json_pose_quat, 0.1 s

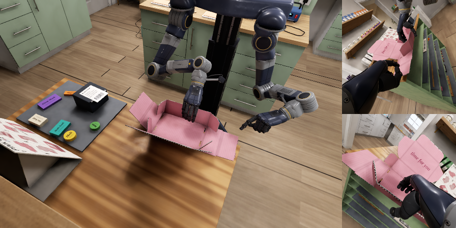R 418 31 901, 19 3 -98, 97 15 20, 58, tips 15 9 124, 21 83 126, 4 83 125, -13 82 122, -27 84 110. L 394 314 905, 37 -17 -91, -45 82 -34, 0, tips 33 -78 94, 29 -110 122, 5 -41 64, -10 -37 58, -22 -37 55. Base. Camera 1065 196 1609, -62 -27 -73, -44 90 4
{"right": {"position": [0.418, 0.031, 0.901], "rotation": [0.064, 0.649, 0.755, 0.075], "gripper": 0.058, "thumb": [0.015, 0.009, 0.124], "index": [0.021, 0.083, 0.126], "middle": [0.004, 0.083, 0.125], "ring": [-0.013, 0.082, 0.122], "little": [-0.027, 0.084, 0.110]}, "left": {"position": [0.394, 0.314, 0.905], "rotation": [0.158, -0.264, 0.941, -0.137], "gripper": 0.000, "thumb": [0.033, -0.078, 0.094], "index": [0.029, -0.110, 0.122], "middle": [0.005, -0.041, 0.064], "ring": [-0.010, -0.037, 0.058], "little": [-0.022, -0.037, 0.055]}, "base": [0.000, 0.000, 0.000]}

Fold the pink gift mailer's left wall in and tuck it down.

{"right": {"position": [0.420, 0.032, 0.899], "rotation": [0.083, 0.657, 0.744, 0.093], "thumb": [0.015, 0.010, 0.124], "middle": [0.004, 0.083, 0.126], "ring": [-0.013, 0.084, 0.121], "little": [-0.027, 0.086, 0.110]}, "left": {"index": [0.029, -0.109, 0.122], "ring": [-0.009, -0.037, 0.058], "little": [-0.021, -0.038, 0.055]}}
